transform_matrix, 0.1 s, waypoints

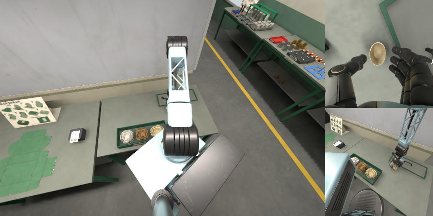R 473 -384 68, 1 -2 -100, 47 -88 3, 65, tips 0 -45 176, 30 43 178, 0 43 178, -30 43 178. Base. Camera -7 157 1184, 40 -35 -85, -66 -75 0
matrix: 0.881 0.474 0.012 0.473 0.474 -0.880 -0.025 -0.384 -0.001 0.028 -1.000 0.068; gripper: 0.065; thumb: 0.000 -0.045 0.176; index: 0.030 0.043 0.178; middle: 0.000 0.043 0.178; ring: -0.030 0.043 0.178
base: 0.000 0.000 0.000

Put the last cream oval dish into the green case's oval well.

matrix: 0.884 0.467 0.016 0.473 0.467 -0.884 -0.024 -0.384 0.002 0.029 -1.000 0.049; gripper: 0.056; thumb: 0.000 -0.040 0.176; index: 0.030 0.038 0.178; middle: 0.000 0.038 0.178; ring: -0.030 0.038 0.178
